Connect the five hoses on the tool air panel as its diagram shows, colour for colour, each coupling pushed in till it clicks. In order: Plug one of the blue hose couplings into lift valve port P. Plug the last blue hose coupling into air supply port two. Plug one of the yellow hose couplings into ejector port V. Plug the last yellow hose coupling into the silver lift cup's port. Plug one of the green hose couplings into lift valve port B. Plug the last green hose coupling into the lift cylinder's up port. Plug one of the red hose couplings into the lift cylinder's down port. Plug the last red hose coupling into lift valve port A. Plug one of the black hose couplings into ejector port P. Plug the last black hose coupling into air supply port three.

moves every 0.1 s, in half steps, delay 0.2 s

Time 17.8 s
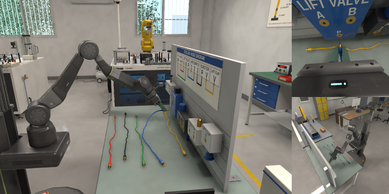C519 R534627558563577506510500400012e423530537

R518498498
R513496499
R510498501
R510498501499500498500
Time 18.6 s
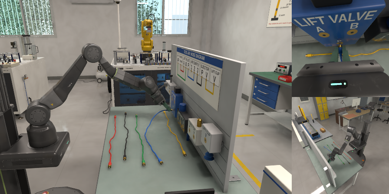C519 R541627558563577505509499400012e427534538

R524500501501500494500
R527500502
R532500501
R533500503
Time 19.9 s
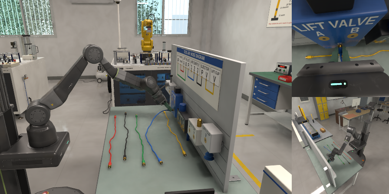C519 R543627558563577505509500400012e429535538

hold
hold
R497496499500500500500 B500500500
hold
hold
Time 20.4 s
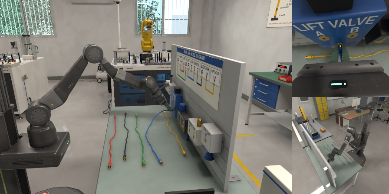C519 R543627558564577506509500400012e428535538

hold
R497498499
hold
hold
hold
R497498499500500500516
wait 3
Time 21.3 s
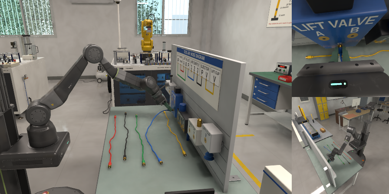C519 R543627558563577506509500400012e428535538

hold
R499498498
R496498498
R486494497
R474486495
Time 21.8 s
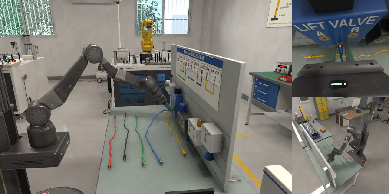C519 R543627558563577506509500400028e428535538

R454474486
R438466468500502500500
R431464435500512500500
R436472405500524500500
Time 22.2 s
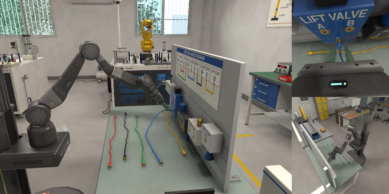C519 R535624556563577505509500400028e424530537

R451482391500538500500
R463488388500548500500
R471492386500552500500
R474494387500552500500
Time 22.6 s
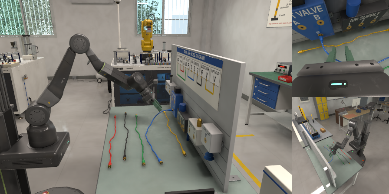C519 R524619536563577492487500401028e414521529

R477496387500552500500
R478498389498552501500
R479500388498552501500
R482502388500552500500
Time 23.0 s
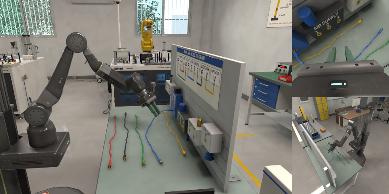C519 R519618512556577469451500413028e413519523

R484504387500552500500
R485506389500552500500
R485510389500552500500
R487516388500548500500
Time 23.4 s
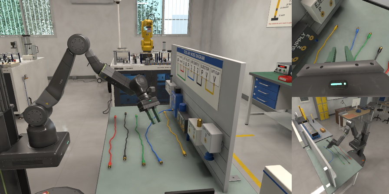C519 R516619488539578451422500438028e417521517

R490526390500536500500
R494536400500522500500
R498542426498512501500
R503542456
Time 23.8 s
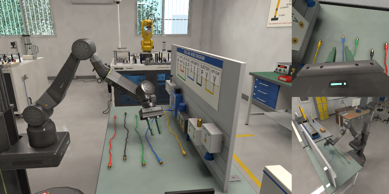C519 R515624464522578442406500465028e425526510

R503530479
R500514493
hold
R498500501
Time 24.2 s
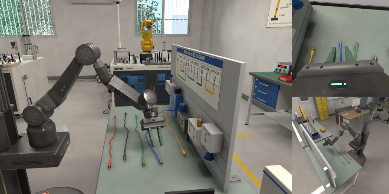C519 R516631455520578440405500468028e432532504

hold
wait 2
R501506494
R503516486
R507536474
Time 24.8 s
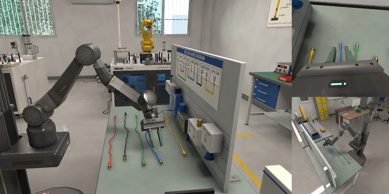C519 R516632455520578440405500468028e432532504

R510552470
R508556476
R504546488
R498530497
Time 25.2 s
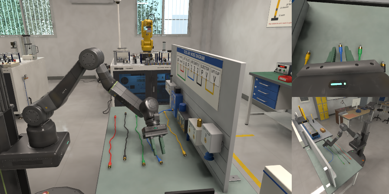C519 R518639450520578440405499468028e436537501

R498514501
R498504501
hold
hold
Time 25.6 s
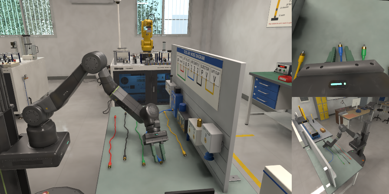C519 R518647449520578440405500468028e440541499

R498498501500500500472
hold
hold
hold
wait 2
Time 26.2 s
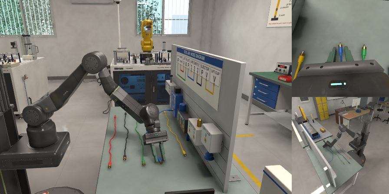C519 R518647449520578440405500468015e440541499

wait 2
R498490501
R498480504
R496458519500496500500
R494442539500488500500
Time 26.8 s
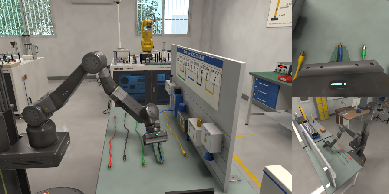C519 R518646449520578440405500468012e440541500

R496444561502470499500
R498458577502454499500
R499472581503444501500
R500480580504440502500
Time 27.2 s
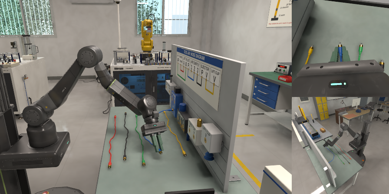C519 R518636456527578443410500457012e433533503

R500484580506440506500
R499486578508442509500
R501488577509442511500
R501490577506444510500
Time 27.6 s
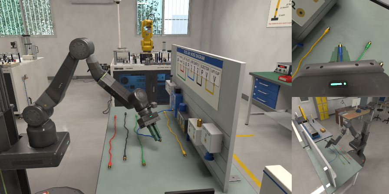C519 R518632473546580461436500424012e423525507

R504490578504444510500
R505492580503442508500
R515492585500442504500
R526492587500446500500
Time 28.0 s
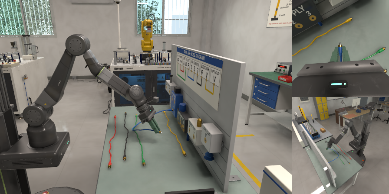C519 R518630488551584482467500406012e418521510

R550494573500464493500
R568494552501484487500
R566496530501496483500
R552494512501498483500
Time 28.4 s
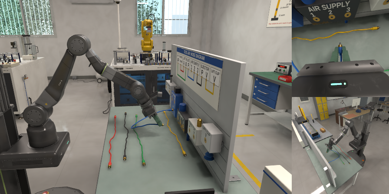C519 R524628507554584504508500400012e420522514

R530494503501500487500
R513498499
R504498500
hold
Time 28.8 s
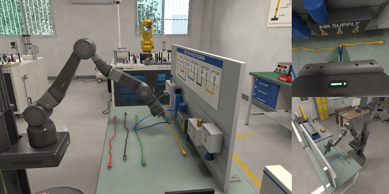C519 R536628512562578506510500400012e425526516

hold
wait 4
R506498501500498500500
R513496501
R519496500
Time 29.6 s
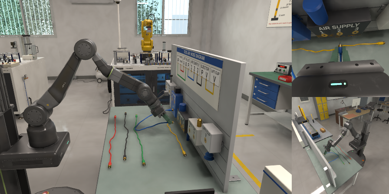C519 R537628512563578506510500400012e426527516

R522496501499498498500
R519498500
R516498499
R513498501
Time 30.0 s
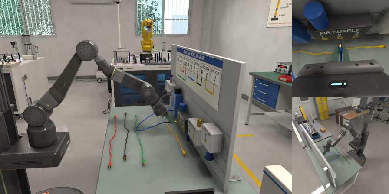C519 R541627512563578507511500401012e428529516

R513498501
R510498501
R510498501502500499500
R513498501501498497500
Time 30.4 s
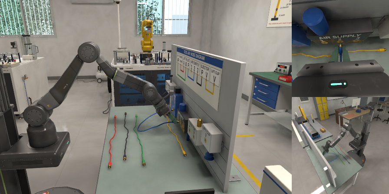C519 R544627512563578507511500401012e430531516

R517498501
R520498502500500496500
R524500501
R530500503500500493500
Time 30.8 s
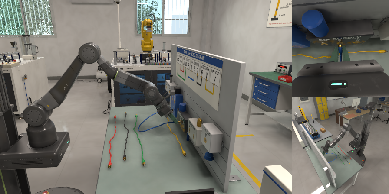C519 R545627512562578508512500401012e431532516

R533500503
R535500504
hold
hold
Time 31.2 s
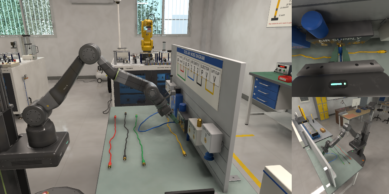C519 R546627512562578507512500401012e432533516

hold
R515498502501500494500
R503498501501500497500
R496498500
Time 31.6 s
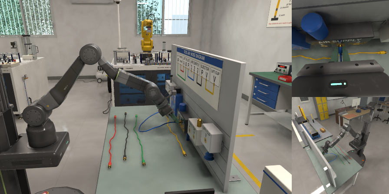C519 R547627512562578507512500401012e433533516

R491498501
R491498501
hold
R491496501
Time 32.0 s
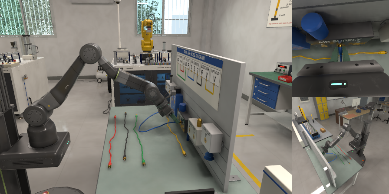C519 R547627512563577507511500401012e432532516

hold
hold
R497496499500500500500
hold
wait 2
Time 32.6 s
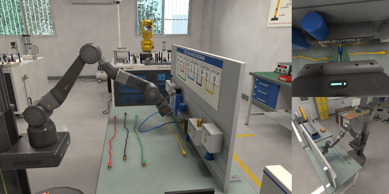C519 R547627512563577507512500401012e431532516

R498498501
hold
hold
hold
R497498499500500500516
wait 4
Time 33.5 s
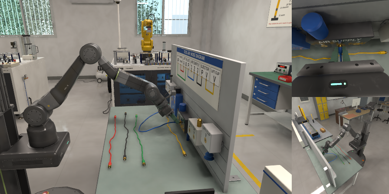C519 R547627512563577507511500401012e432532516

hold
R497498499
R488492500
R475480501
R457460503501498502500
R442444513501496502500
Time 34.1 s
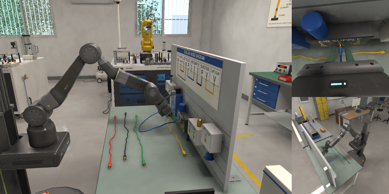C519 R546627512563577507511500401028e431532516

R434434541500484500500
R434436572500470500500
R445450593500458500500
R458466606500450500500
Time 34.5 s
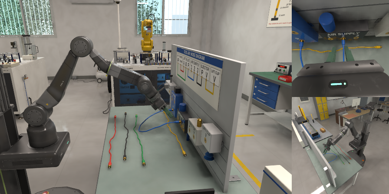C519 R535616516563577511517500401028e419522516

R469480613500446500500
R475488615502444499540
R478498615502444499540
R480504616502444499540
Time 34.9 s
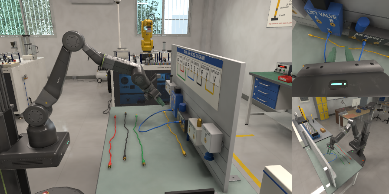C519 R525608537556577531549500413028e411517518

R482512615502444499540
R486522613502444499540
R488532609502444499540
R489544606503446501540
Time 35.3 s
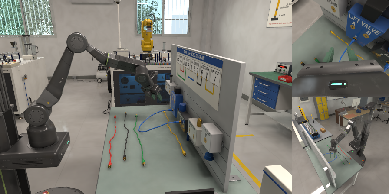C519 R520609562540576551579500439054e415520523

R492560597501458502540
R497572582500472500540
R500568557502486499525
R502556534
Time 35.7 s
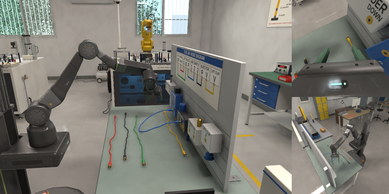C519 R518619584518576562596500472085e426530532

R501534516
R499516506500500500500
hold
R499500498
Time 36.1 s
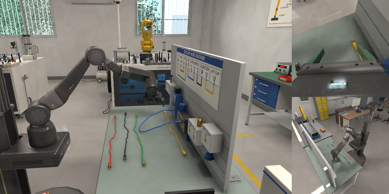C519 R518631593514576564598500478110e431538538

hold
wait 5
R498498497
hold
hold
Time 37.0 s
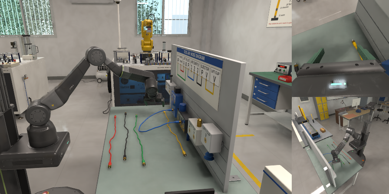C519 R518632593514576563598500478110e432538538

R499498498
hold
R503500501
R507502507
R518512517
R529522524
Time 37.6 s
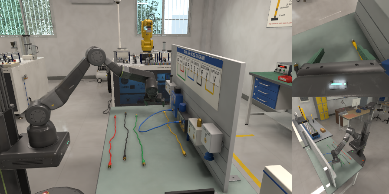C519 R519632593514576563598500478110e432538538

R532534525
R525544522
R516546514
R506540506
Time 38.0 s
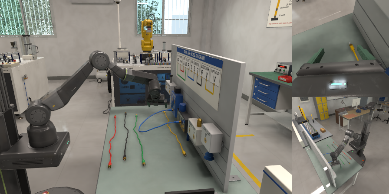C519 R524637598514576563598500478110e437545541

R500528500
R496516498502500499460
R498506497500500500460
R497500495500500500460
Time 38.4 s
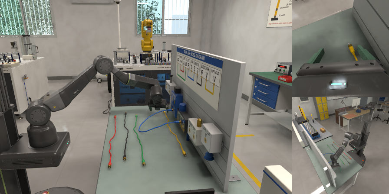C519 R527646600514576563598500478110e440551543

R496498493500500500460
R496498493500500500460
R497498492500500500460
R497498492500500500460
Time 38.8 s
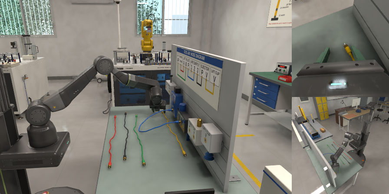C519 R526647600514576564598500478070e441551543

R497498492500500500460
R498498497500500500460
R499498498500500500470
hold
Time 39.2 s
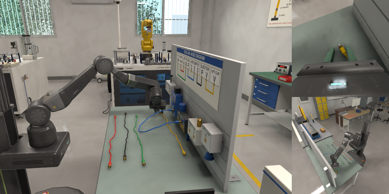C519 R526647598514576564598500478030e441551542

hold
hold
R494492499
R486482497
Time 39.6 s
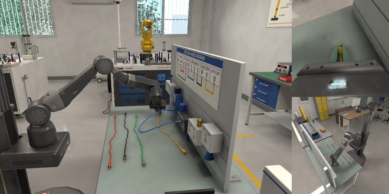C519 R526647598514576564598500478012e441551542

R466462491
R441446480
R417436462500504500500
R403436443500508500500
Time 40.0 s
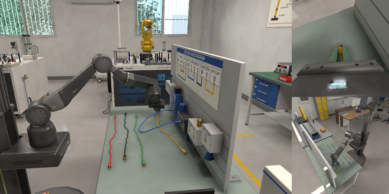C519 R523643598514576564598500478012e438547541

R403442424498514501500
R409450411498522501500
R416456399497528502500
R424460390497530502500
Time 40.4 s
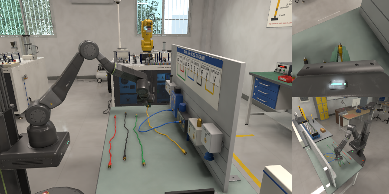C519 R507632588517576563597499474012e421527533

R434464383497532502500
R443470378495534503500
R453474372495534503500
R461476366497534502500
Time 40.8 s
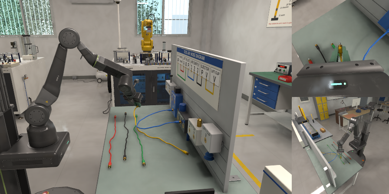C519 R490623566529577557589500455012e402513521

R471478363498536501500
R479482360498536501500
R492486359498534501500
R501490358500534500500
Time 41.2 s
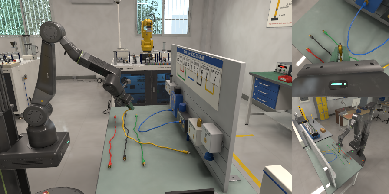C519 R480617535543578545573500432012e387506512

R513494358500536500500
R524496358500536500500
R537500359500536500500
R549502363499536498500
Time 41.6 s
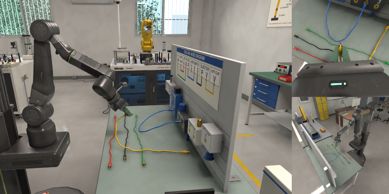C519 R480614509551578535557500417012e383505505

R566506372499534498500
R580508379499534498500
R595512391499530498500
R607514407499526498500
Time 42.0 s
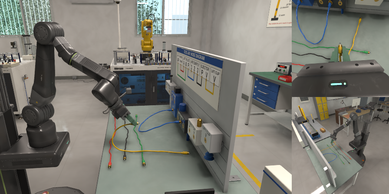C519 R489615480559578521534500406012e392508497

R621514429500520496500
R629514450499512494500
R624512472500506496500
R613508488500504496500
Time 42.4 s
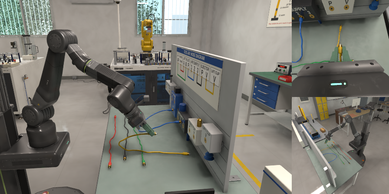C519 R510617459562578509514501401012e410517490

R589502499
R563500503
R537498503
R518498503
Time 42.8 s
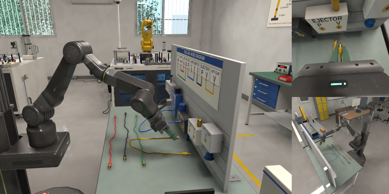C519 R537620454565576506510500400012e426529487

hold
hold
hold
hold
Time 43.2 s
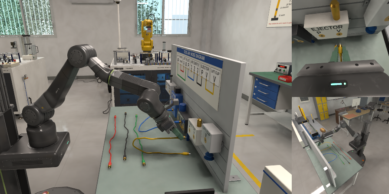C519 R542620455565576506510500400012e429532487

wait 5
R498498504
hold
hold
R499498503
hold
hold
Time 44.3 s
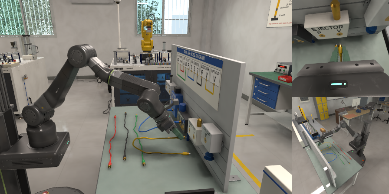C519 R542620455565576506510500400012e429532488

R506498501
R513498501
R518498503
R521496503
R521494503
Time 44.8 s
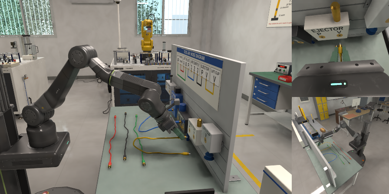C519 R544620455565576506510500400012e430533488

R517496504
R513498501
R511498503
R511498503
